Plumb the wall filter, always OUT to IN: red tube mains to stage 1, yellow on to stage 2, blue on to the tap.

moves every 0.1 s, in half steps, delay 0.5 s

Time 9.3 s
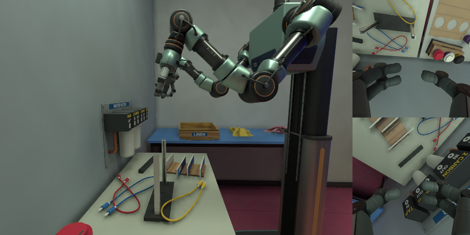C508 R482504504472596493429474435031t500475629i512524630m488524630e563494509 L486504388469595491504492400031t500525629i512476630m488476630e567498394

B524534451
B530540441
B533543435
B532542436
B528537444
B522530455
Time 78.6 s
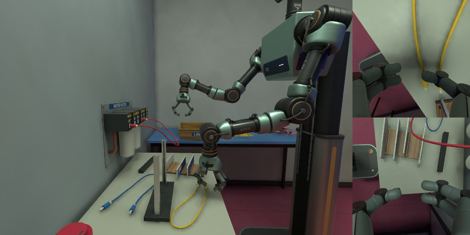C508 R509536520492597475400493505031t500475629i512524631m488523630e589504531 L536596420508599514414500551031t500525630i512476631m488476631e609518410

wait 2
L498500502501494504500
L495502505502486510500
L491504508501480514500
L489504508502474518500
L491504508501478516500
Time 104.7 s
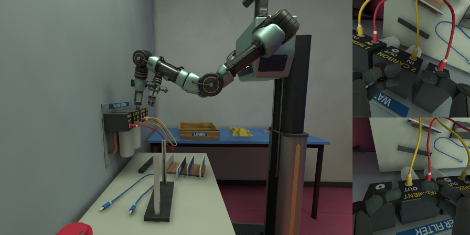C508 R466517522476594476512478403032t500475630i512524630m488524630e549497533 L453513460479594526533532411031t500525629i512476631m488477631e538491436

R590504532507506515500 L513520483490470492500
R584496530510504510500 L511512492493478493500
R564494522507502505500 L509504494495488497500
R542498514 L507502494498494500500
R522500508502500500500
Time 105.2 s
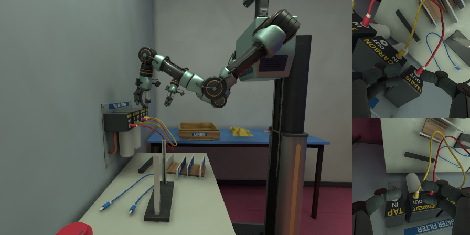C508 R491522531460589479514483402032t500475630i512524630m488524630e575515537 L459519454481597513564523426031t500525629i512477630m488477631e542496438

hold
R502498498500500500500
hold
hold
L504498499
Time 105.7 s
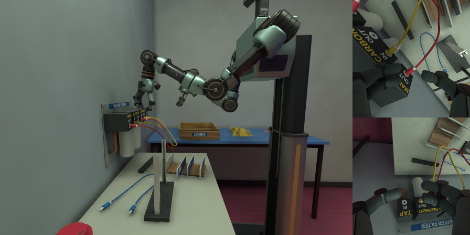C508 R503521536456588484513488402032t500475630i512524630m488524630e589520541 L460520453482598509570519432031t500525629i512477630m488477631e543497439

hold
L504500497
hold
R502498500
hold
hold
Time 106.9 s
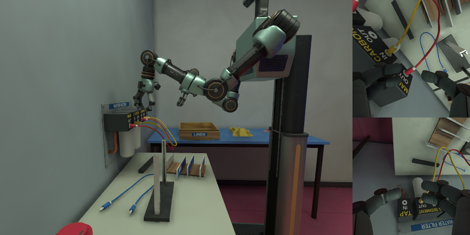C508 R503521536456588483513488402032t500475630i512524630m488524630e589520541 L461520452482598509570520432031t500525629i512477630m488477631e543497439

B525533567
B527536571
B528538576
B528539578
B527537574
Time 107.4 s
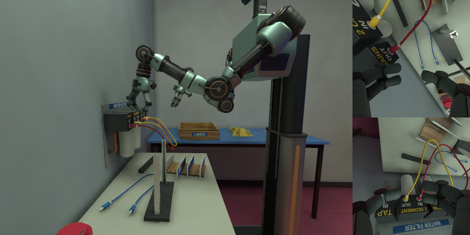C508 R486521507460588477528488405032t500475630i512524630m488524630e571520525 L458521418481598506580519443031t500525629i512477630m488477631e542497417

B526536571
B524533565
B521529558
B517523547
B513517536
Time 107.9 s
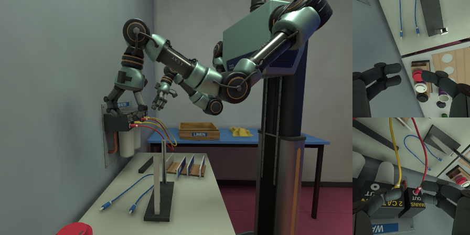C508 R470521455467589468551488415032t500475630i512524630m488524630e546520490 L465521361480598501592519465031t500525629i512477630m488477631e548497378

B509510522
B504504510
hold
hold
hold
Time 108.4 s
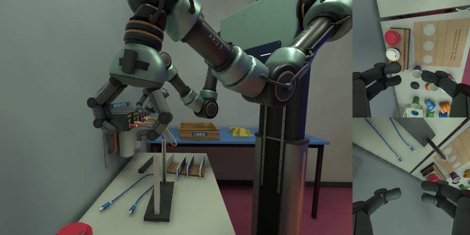C508 R469521404475589461569488428032t500475630i512524630m488524630e536520461 L485521312480598497597520486031t500525629i512477630m488477631e559497351

hold
hold
hold
hold
hold
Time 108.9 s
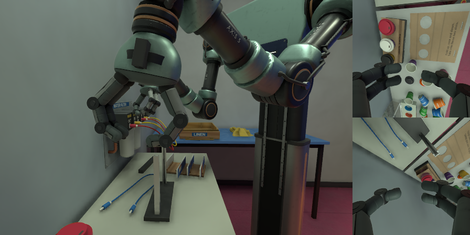C508 R469521402475588460570488429032t500475630i512524630m488524630e535520458 L486520311480598496597520488031t500525629i512477630m488477631e560497349

hold
hold
R502506500e498508498 L502506500e500506498
R502522500e498522498 L502522500e500520498
R502538500e500536500 L502538500e500536498
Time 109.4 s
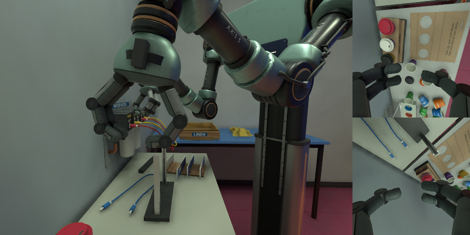C508 R469521401475589461570488429032t500475630i512524630m488524630e535520458 L486520309480598496597520488031t500525629i512477630m488477631e560497349

R502548502e502542502 L502548502e502542500
R502548502e503542504 L502548502e502542500
R502540502e498540500 L502540502e500540498
R502536500e496540499 L502536502e498538498
R502540500e498542498 L502540502e500540498
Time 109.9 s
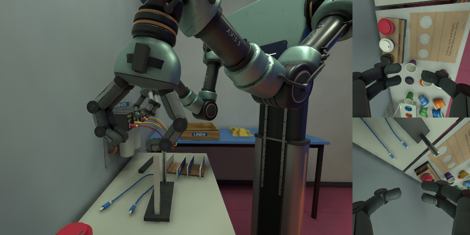C508 R469525402475589460570488429032t500475630i512524630m488524630e535524458 L486524310480598496597520488031t500525629i512477630m488477631e560501349

R500536500e495540497 L502536502e498540498
R500524502e489538494 L502524500e495534495
hold
hold
hold
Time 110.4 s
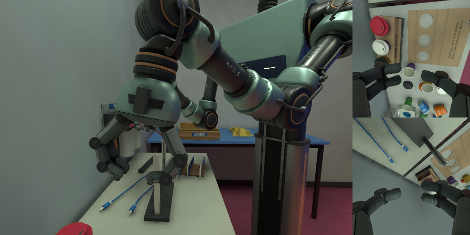C508 R469538402475588460570488430032t500475630i512524630m488524630e536536459 L486538310480598496597519488031t500525629i512477630m488477631e560513349

R504500501
hold
R498504500
R490516500
R479532498504498499500 L502498502
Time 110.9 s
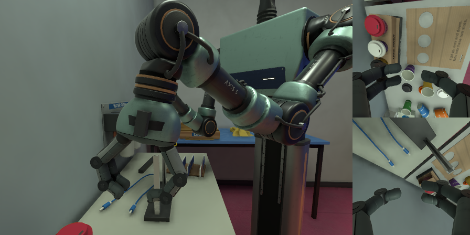C508 R468541402475588460570488429032t500475630i512524630m488524630e534540458 L486541309480598496597520488031t500525629i512477630m488477631e560517349

R464552495507492496500
R453568491511488494500
R445580491517484492500
R443586491521480492500
R445586491525480491500
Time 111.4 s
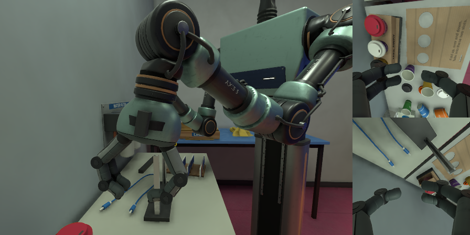C508 R467544402476589461570488430032t500475630i512524630m488524630e533540460 L486541309480598496597520488031t500525629i512477630m488477631e560517349

R445586493527482492500
R446584495525482495500
R446582497524482495500
R453578498520482496500
R459572498516484497500
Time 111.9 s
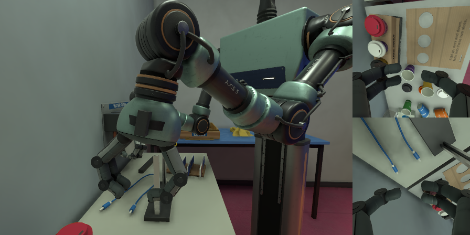C508 R452567399489596474580493440032t500475630i512524630m488524630e521537456 L486541310480598496597520488031t500525629i512477630m488477631e560517349

R475558499510490498500
R489542498
R498522500
R502506502500500502500
hold
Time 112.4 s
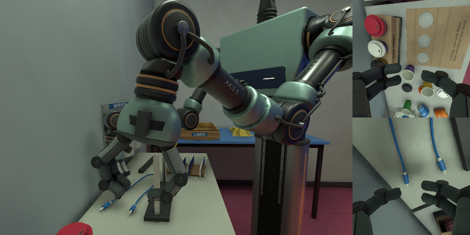C508 R438589399497600493588499453032t500475630i512524630m488524630e508527446 L486541310480598496597519488031t500525629i512477630m488477631e560517349

hold
R502514500496498501500t500505500i500497500m500497500
R504530501493496504500t500506500i500495500m500495500
R504534501491496504500
R502528500493496504500t500503500i500495500m500495500
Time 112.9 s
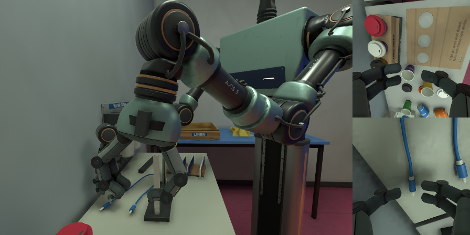C508 R436595398497600495589500455032t500475630i512524630m488524630e505524443 L486541310480598496597520488031t500525629i512477630m488477631e560517349

R500522500495498503500t500502500i500495500m500495500
R502518500498498502500t500502500i500495500m500495500
R502510500t500503499i500495500m500495500
Rt500503499i500495500m500495500
R502498502t500504500i500495500m500495500
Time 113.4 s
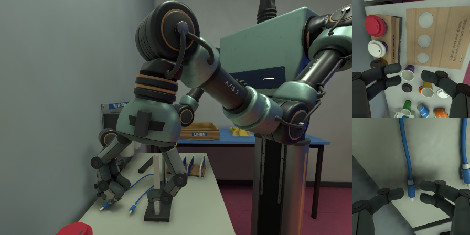C508 R436602398495599489591500458021t500481630i512519630m488519630e506526445 L486541310480598496597519488031t500525629i512477630m488477631e560517349

Rt500501500i500495500m500498500
Rt500498500i500498500m500501500
Rt500504497i500497498m500496498
Rt500510494i500494496m500492496
Rt500514492i500492495m500489494
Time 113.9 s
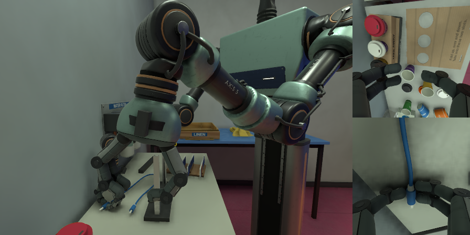C508 R436605398495599488591500459012t500484629i512513630m488513631e505525445 L486541310480598496597519488031t500525629i512477630m488477631e560517349

R502498502t500513493i500490495m500489494
hold
hold
R505482503
R505462505498502498500t500512493m500489494
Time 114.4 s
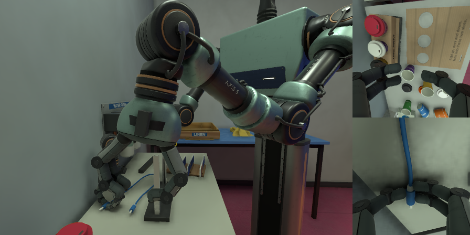C508 R436605398495599489591500459009t500485628i512510630m488512630e505525445 L486541310480598496597519488031t500525629i512477630m488477631e560517349

R504438509496504499500
R505418515493504497500
R508406519493506497500
R506396519491508496500
R506394519491508494500
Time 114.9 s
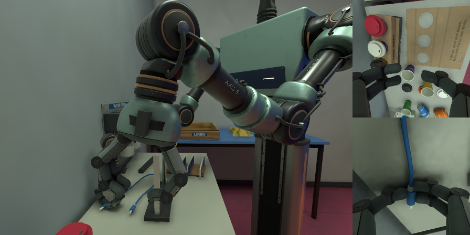C508 R437602398495599488591500458008t500486628i512510630m488512630e507527446 L486541310480598496597519488031t500525629i512477630m488477631e560517349

R504398520491508494500
R504396520489510496500
R504398520487510497500
R502394522487510495500
R502396522487512495500
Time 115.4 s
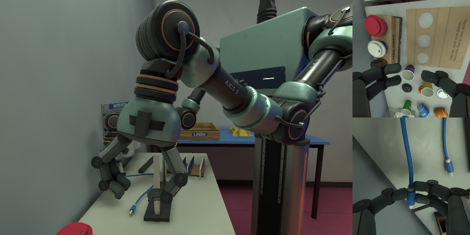C508 R438580402496598482588495453008t500486628i512510630m488512630e508530455 L486541310480598496597519488031t500525629i512477630m488477631e560517349

R501398522485512495500
R501398522485512497500
R497396525483514497500
R495398526481516498500
R493402526479518498500
